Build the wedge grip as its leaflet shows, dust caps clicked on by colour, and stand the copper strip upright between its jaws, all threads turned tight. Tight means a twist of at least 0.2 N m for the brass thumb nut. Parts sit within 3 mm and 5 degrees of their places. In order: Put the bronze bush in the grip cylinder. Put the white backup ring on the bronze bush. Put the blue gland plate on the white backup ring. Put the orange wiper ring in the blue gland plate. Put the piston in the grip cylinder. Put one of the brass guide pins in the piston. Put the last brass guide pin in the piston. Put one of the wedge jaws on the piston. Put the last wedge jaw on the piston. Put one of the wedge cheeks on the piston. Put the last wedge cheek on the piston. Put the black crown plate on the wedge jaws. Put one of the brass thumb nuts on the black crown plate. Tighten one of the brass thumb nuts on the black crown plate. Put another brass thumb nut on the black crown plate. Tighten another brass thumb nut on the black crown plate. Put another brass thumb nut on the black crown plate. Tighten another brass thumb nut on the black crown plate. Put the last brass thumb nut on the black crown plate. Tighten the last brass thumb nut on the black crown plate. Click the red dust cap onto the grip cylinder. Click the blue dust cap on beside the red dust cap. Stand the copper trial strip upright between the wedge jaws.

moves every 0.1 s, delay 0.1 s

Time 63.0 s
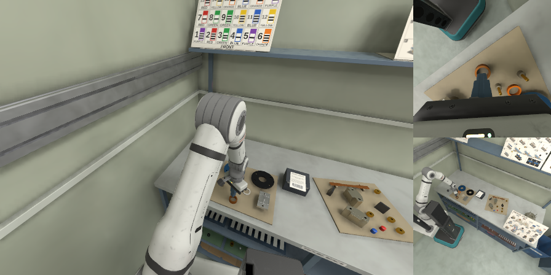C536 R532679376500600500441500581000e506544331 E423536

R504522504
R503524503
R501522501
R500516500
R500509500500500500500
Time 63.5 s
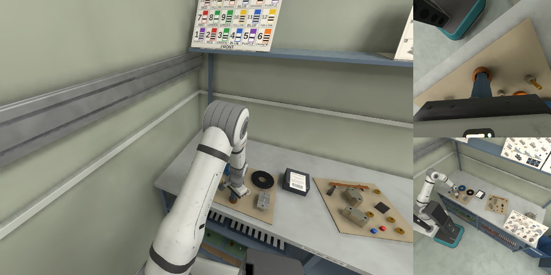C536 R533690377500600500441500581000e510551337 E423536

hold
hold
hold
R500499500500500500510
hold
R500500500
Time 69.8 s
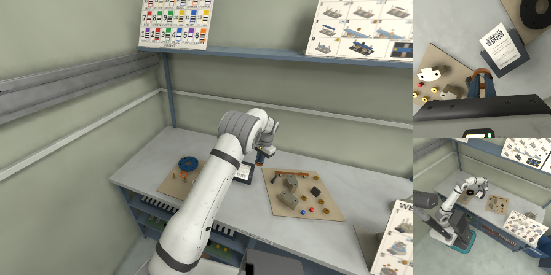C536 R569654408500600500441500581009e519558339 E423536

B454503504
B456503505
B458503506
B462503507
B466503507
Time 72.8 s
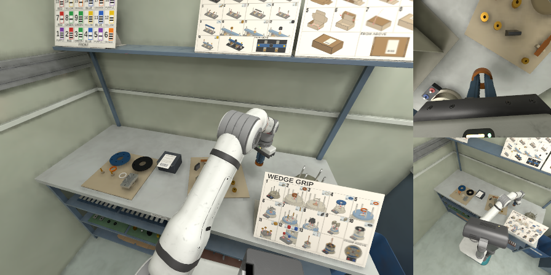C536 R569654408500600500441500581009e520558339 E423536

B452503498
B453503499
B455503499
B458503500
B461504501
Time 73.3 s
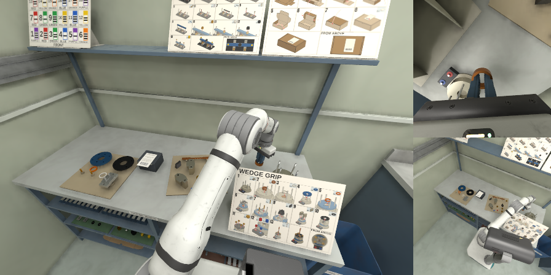C536 R569654408500600500441500581009e519558339 E423536

B463504502
B467504504
B471504505
B475505506
R498499501 B479505507
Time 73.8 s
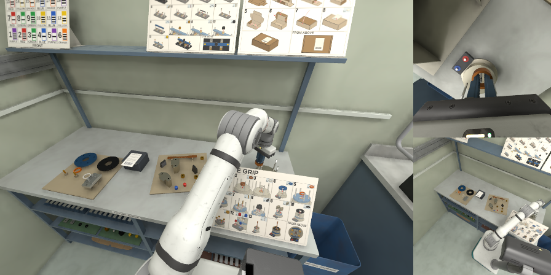C536 R569654408500600500441500581009e520558339 E423536

B483505508
B488505507
B493505507
hold
hold
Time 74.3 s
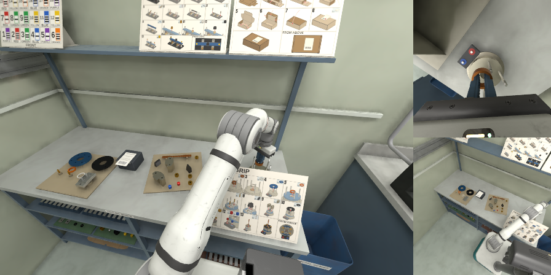C536 R569654408500600500441500581009e519558339 E423536

hold
hold
hold
R503498503500508500500 B500500500
R506496507500518500500
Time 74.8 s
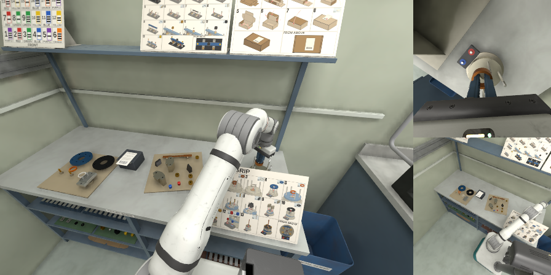C536 R569654408500600500441500581009e519558339 E423536

R512494513500531500500
R515493516500541500500
R514494515500546500500
R512497513500543499500
R509504510500528499500
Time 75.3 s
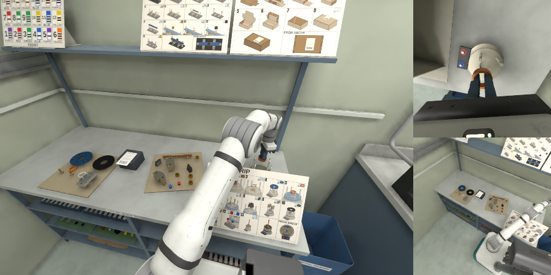C536 R575651415500600500503500600009e524567343 E423536

R507510507
R505508504
R502503501500500500500
hold
hold
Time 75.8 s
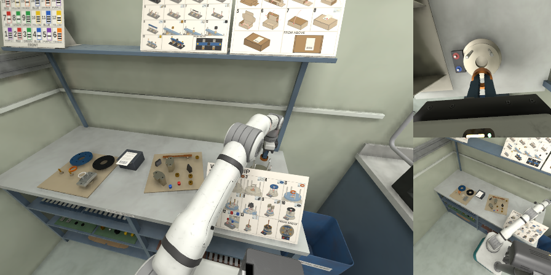C536 R578654417500600500520500598009e525571345 E423536

hold
R500505500
R500512499
R500520498
R500526499
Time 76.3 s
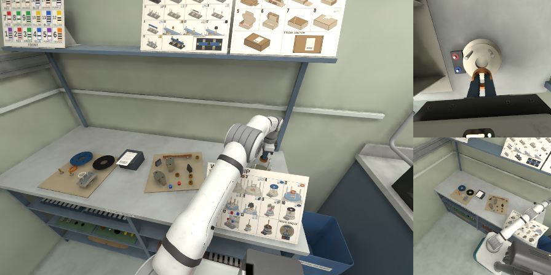C536 R578657417500600500520500598009e526572346 E423536

R499530499
R499531500
R499531500
R500530500
R500524500
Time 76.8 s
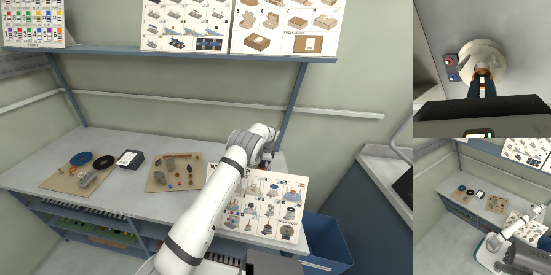C536 R578673417500600500520500598009e527578348 E423536

R500517500
R500508500
hold
R500499500
hold
hold
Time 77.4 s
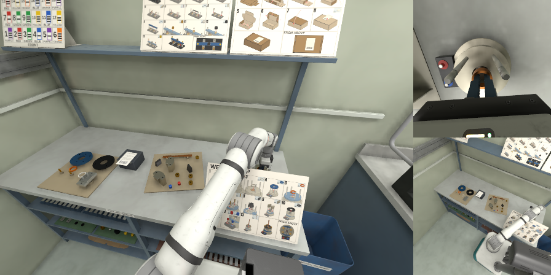C536 R578680417500600500520500598009e528582349 E423536

R500502499
R500505499
R500506499
R500505500
R499505500
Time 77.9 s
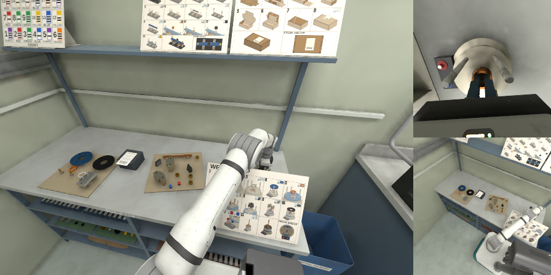C536 R578681417500600500520500598009e529583350 E423536

R500506500
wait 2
R500502500
R499499500
R499498500
hold
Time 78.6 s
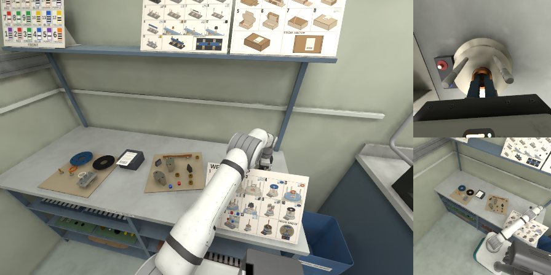C536 R578681417500600500520500598009e528583350 E423536

hold
R500501501
R500504500
R499506500
R500505500
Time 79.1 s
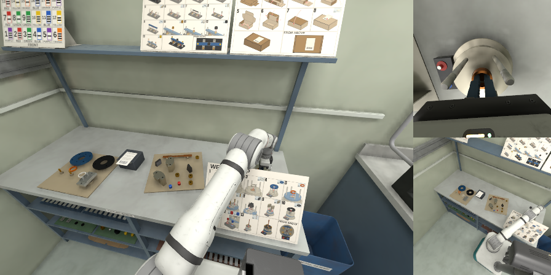C536 R578682417500600500520500598009e529584350 E423536

R500502500
hold
hold
hold
R500505500
R500509500
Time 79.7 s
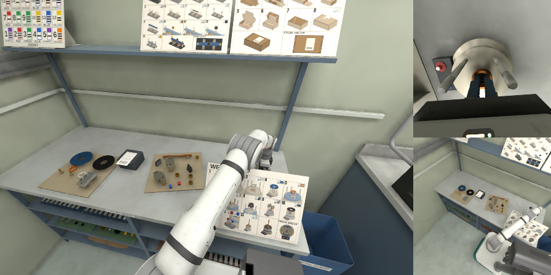C536 R578683417500600500520500598009e529584350 E423536

R499511500
R499507500
R499504500
hold
hold
R500503500
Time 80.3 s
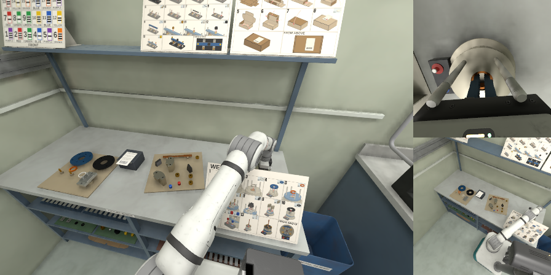C536 R578686417500600500520500598009e529586351 E423536

R500502500
hold
R499501501
R499501500
R499501499
hold
R500501499
R501501500
R501502500
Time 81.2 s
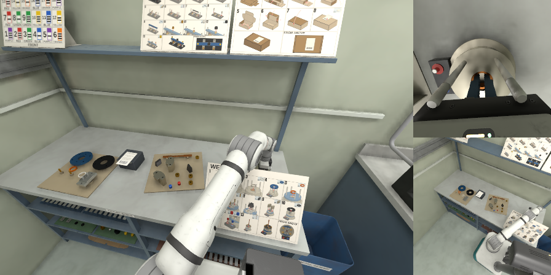C536 R578686417500600500520500598009e529586350 E423536

hold
R500504500
hold
hold
R499504500500500500495
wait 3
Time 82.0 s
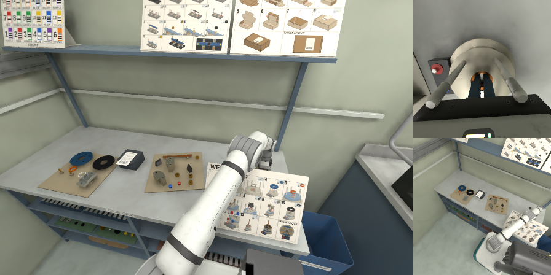C536 R578687417500600500520500598002e529586351 E423536

R500501499
hold
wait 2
R500495499
R500486499
R500470500
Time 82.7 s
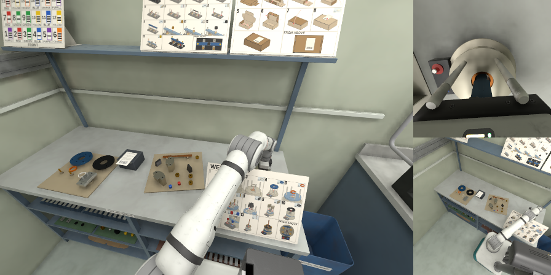C536 R578686417500600500520500598000e529586350 E423536

R500457501
R500447501
R499442500
R495441500
R487446500
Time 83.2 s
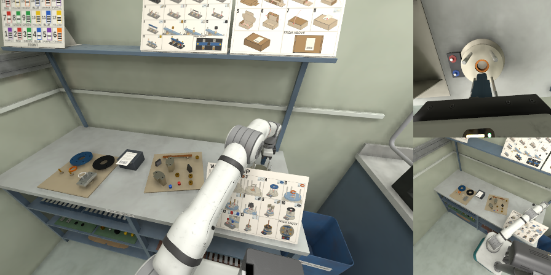C536 R578661417500600501520499598000e526574346 E423536

R473462499
R463479498
R467491498
R479496499
R491499499
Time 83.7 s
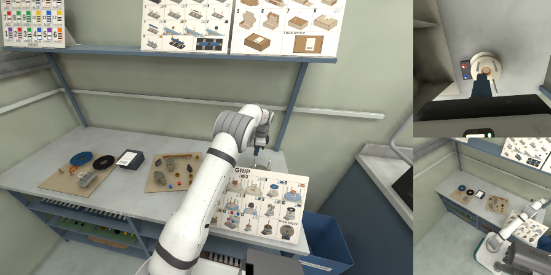C536 R564646416500600500520500598000e517560342 E423536

R497500499
R499500500
hold
hold
B506500500
B515500500
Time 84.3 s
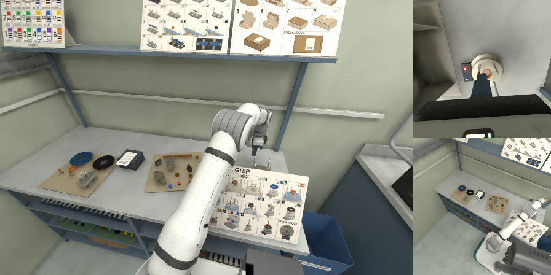C536 R562646416500600500520500598000e516558342 E423536

B526500501
B535500501
B544500502
B550500503
B554500504
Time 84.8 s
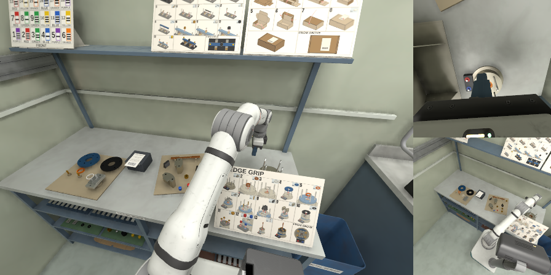C536 R562646416500600500520500598000e518558341 E423536

B555500505
B555501506
B551501506
B545501506
B537501505
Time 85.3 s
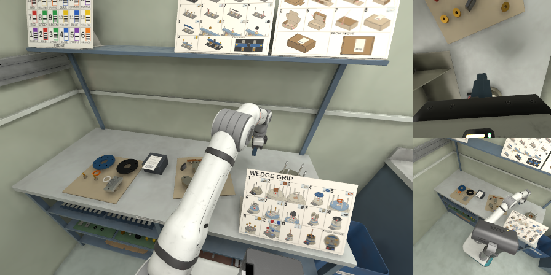C536 R562646416500600500520500598000e519558341 E423536

B528501504
B517501502
hold
hold
hold
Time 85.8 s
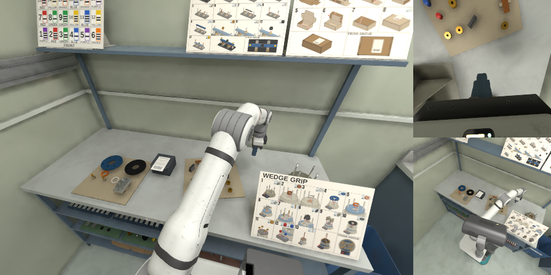C536 R562646416500600500520500598000e515558342 E423536

hold
hold
hold
hold
hold
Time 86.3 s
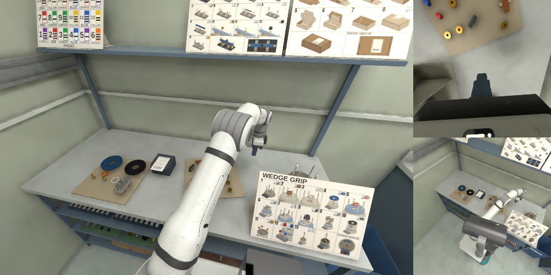C536 R562646416500600500520500598000e516558342 E423536

R491501500500498500500 B500500500
R480502499500496500500
R462503499500493500500
R449504498500491500500
R439505498500489500500
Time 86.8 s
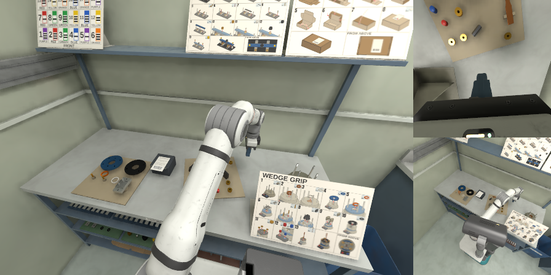C536 R548648416500600500511500599000e508553340 E423536

R434505498500488500500
R432506497500487500500
R432506497500487500500
R432506497500488501500
R432506498499488501500
